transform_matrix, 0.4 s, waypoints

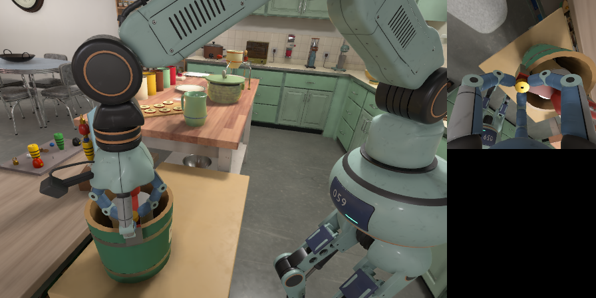R 594 58 886, 0 -1 -100, 1 -100 1, 24, tips 0 -19 132, 17 10 133, -18 10 132. Base. Camera 546 390 1189, -28 -85 -45, -96 28 7
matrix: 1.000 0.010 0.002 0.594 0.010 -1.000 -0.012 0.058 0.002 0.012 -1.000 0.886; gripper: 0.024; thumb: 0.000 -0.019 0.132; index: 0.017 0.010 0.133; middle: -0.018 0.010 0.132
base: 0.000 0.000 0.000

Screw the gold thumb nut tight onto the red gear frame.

matrix: 0.906 -0.424 0.003 0.595 -0.424 -0.906 -0.014 0.058 0.009 0.011 -1.000 0.886; gripper: 0.004; thumb: 0.000 -0.014 0.130; index: 0.009 0.005 0.128; middle: -0.010 0.006 0.128
